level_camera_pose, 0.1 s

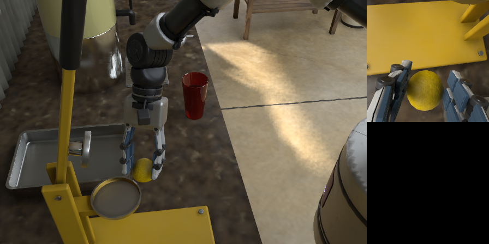R -91 637 542, -9 91 -41, -98 0 22, 53. Camera 787, 0 68 73, 100 0 0
R477659386491591459402500522053

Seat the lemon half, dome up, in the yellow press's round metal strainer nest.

R478651383484591461408500538047
